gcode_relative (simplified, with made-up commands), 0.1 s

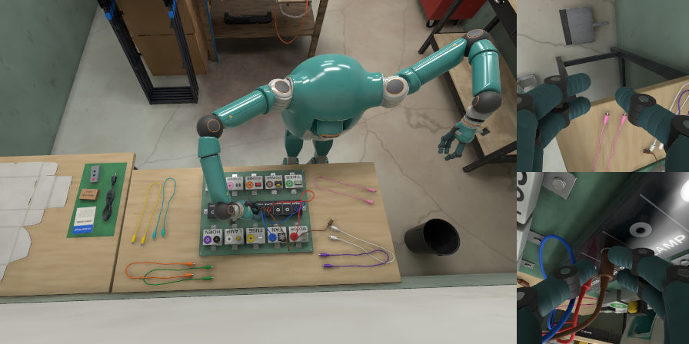R 480 -334 884, -17 53 -83, -81 -56 -19, 14, tips 0 -15 144, 12 12 145, -12 19 147. L 319 431 1064, 33 -1 -94, 93 -16 33, 21, tips 0 19 146, 12 -18 147, -12 -18 147. Base. Camera 730 -334 1951, -38 1 -93, 4 100 -1

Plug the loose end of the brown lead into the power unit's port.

T1 G91 G1 X0.0 Y0.0 Z0.0 A0.0 B0.0 C0.0 S18.6
T2 G91 G1 X0.0 Y0.0 Z0.0 A0.0 B0.0 C0.0 S20.6
